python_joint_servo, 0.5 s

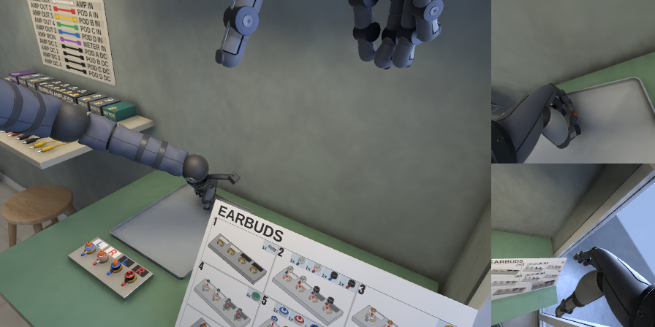R joints 120 33 -75 104 87 -103 69, 480 -100 582, 0 0 -100, 100 0 0, 96, tips 15 -12 123, 21 106 124, 4 106 125, -13 107 122, -28 104 102. L joints 42 48 -65 67 25 -64 95, 572 475 4, 0 0 -100, -50 -87 0, 1, tips 17 -34 106, 18 -56 108, 6 -44 69, -9 -41 62, -21 -40 56. Torso joints 780. Base. Camera 350 -301 618, 34 80 -49, 93 -37 6
right.servo_j([2.097, 0.585, -1.303, 1.811, 1.521, -1.791, 1.208])
right.gripper.move(0.096)
right.move_thumb(0.015, -0.012, 0.123)
right.move_index(0.021, 0.106, 0.124)
right.move_middle(0.004, 0.106, 0.125)
right.move_ring(-0.013, 0.107, 0.122)
right.move_little(-0.028, 0.104, 0.102)
left.servo_j([0.727, 0.833, -1.128, 1.167, 0.440, -1.120, 1.652])
left.gripper.move(0.001)
left.move_thumb(0.017, -0.034, 0.106)
left.move_index(0.018, -0.056, 0.108)
left.move_middle(0.006, -0.044, 0.069)
left.move_ring(-0.009, -0.041, 0.062)
left.move_little(-0.021, -0.040, 0.056)
torso.move(0.780)
base.move(0.000, 0.000, 0.000)

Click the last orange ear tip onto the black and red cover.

left.servo_j([0.680, 0.980, -1.118, 1.531, 0.428, -1.275, 1.726])
left.gripper.move(0.000)
left.move_thumb(0.017, -0.036, 0.105)
left.move_index(0.018, -0.054, 0.107)
left.move_middle(0.006, -0.044, 0.070)
left.move_ring(-0.010, -0.041, 0.062)
